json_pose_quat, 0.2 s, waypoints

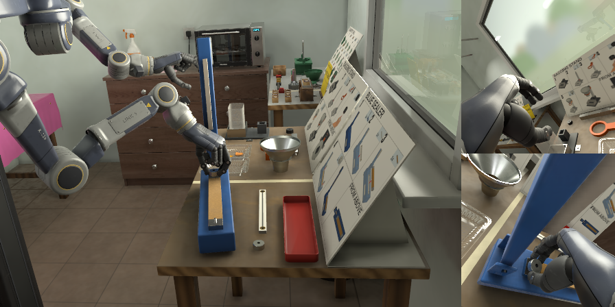R 495 55 84, 0 0 -100, 97 -24 0, 19, tips 14 30 125, 24 63 126, 6 65 126, -10 40 66, -21 39 60. L 452 380 273, 68 18 -71, -68 -18 -71, 48, tips 15 -15 124, 24 -78 125, 6 -79 125, -10 -40 66, -21 -39 59. Base. Camera 511 -1008 554, 3 93 -37, 100 -6 -7
{"right": {"position": [0.495, 0.055, 0.084], "rotation": [0.002, 0.786, 0.618, -0.001], "gripper": 0.019, "thumb": [0.014, 0.030, 0.125], "index": [0.024, 0.063, 0.126], "middle": [0.006, 0.065, 0.126], "ring": [-0.010, 0.040, 0.066], "little": [-0.021, 0.039, 0.060]}, "left": {"position": [0.452, 0.380, 0.273], "rotation": [0.303, -0.731, 0.564, -0.234], "gripper": 0.048, "thumb": [0.015, -0.015, 0.124], "index": [0.024, -0.078, 0.125], "middle": [0.006, -0.079, 0.125], "ring": [-0.010, -0.040, 0.066], "little": [-0.021, -0.039, 0.059]}, "base": [0.000, 0.000, 0.000]}

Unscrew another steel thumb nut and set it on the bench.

{"right": {"position": [0.495, 0.054, 0.084], "rotation": [-0.001, 0.635, 0.773, -0.002], "gripper": 0.003, "thumb": [0.016, 0.043, 0.121], "index": [0.023, 0.055, 0.124], "middle": [0.006, 0.060, 0.124], "ring": [-0.010, 0.040, 0.063], "little": [-0.021, 0.039, 0.057]}, "left": {"position": [0.452, 0.379, 0.273], "rotation": [0.304, -0.731, 0.564, -0.234], "ring": [-0.010, -0.041, 0.066]}}
